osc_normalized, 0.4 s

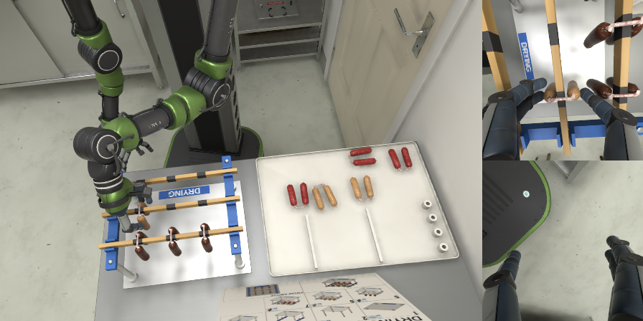R 146 -273 482, 14 -10 -99, 81 -57 17, 126, tips 0 -75 146, 12 74 147, -12 74 147. L 550 26 970, -7 17 -98, 100 8 -6, 51, tips 0 35 146, 12 -32 146, -12 -35 146. Base. Camera 845 383 1820, -48 -13 -87, -16 98 -6

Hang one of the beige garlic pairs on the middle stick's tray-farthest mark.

[0.000, 0.000, 0.000, 0.000, 0.000, 0.000, -1.00, 0.000, 0.000, 0.000, 0.000, 0.000, 0.000, 0.000, 0.000, 0.000, 0.000, 0.000, 0.000, 0.000, 0.000, 0.000, 0.15, 0.000, 0.023, 0.006, 0.000, -0.012, 0.000, 0.000, -0.028, 0.003, 0.000, 0.000, 0.000]
